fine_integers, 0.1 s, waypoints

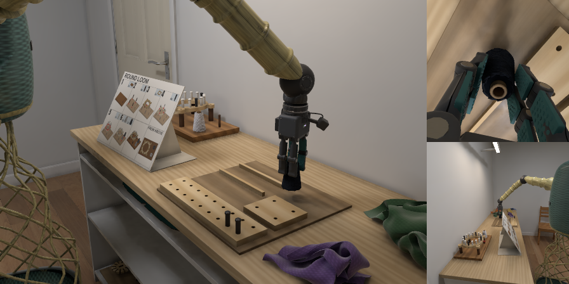R 811 -591 105, 0 1 -100, -85 -52 0, 37. Base. Camera 237 -1443 521, 36 88 -33, 92 -38 -1
81123,-59075,10508,-27360,15322,7,3734,0,0,0

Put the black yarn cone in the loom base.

82067,-51552,12121,-27492,15240,80,2909,-2,2,-5
